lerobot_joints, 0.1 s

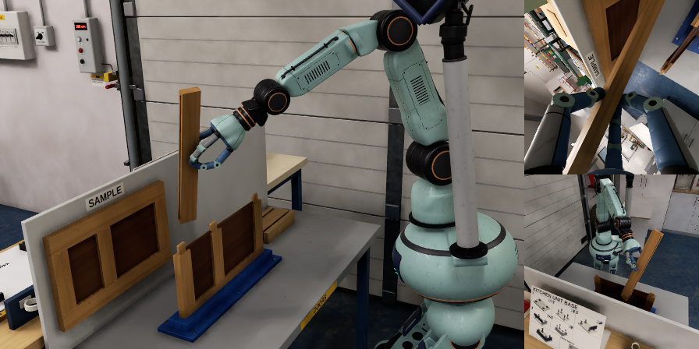R joints -25 7 105 -16 4 -104, 574 267 410, 75 36 -56, -61 70 -37, 12, tips 0 -19 146, 6 10 142, -5 10 142. Torso joints 273. Base. Camera 135 1544 839, 19 -92 -33, -98 -19 -4
{"j1.pos": -24.9, "j2.pos": 7.2, "j3.pos": 105.5, "j4.pos": -15.7, "j5.pos": 4.0, "j6.pos": -104.0, "grip.pos": 9, "thumb_x.pos": 0.0, "thumb_y.pos": -19.4, "thumb_z.pos": 145.8, "index_x.pos": 5.6, "index_y.pos": 10.2, "index_z.pos": 141.6, "middle_x.pos": -4.9, "middle_y.pos": 10.0, "middle_z.pos": 141.7, "t1.pos": 272.7, "forward.pos": 0.0, "left.pos": 0.0, "turn_left.pos": 0.0}

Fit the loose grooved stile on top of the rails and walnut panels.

{"j1.pos": -25.8, "j2.pos": 9.1, "j3.pos": 100.3, "j4.pos": -17.1, "j5.pos": 15.7, "j6.pos": -107.3, "grip.pos": 19, "thumb_x.pos": 0.0, "thumb_y.pos": 14.6, "thumb_z.pos": 123.8, "index_x.pos": -20.5, "index_y.pos": -12.0, "index_z.pos": 114.6, "middle_x.pos": 21.9, "middle_y.pos": -13.0, "middle_z.pos": 113.2, "t1.pos": 272.7, "forward.pos": -0.2, "left.pos": 0.1, "turn_left.pos": 0.0}
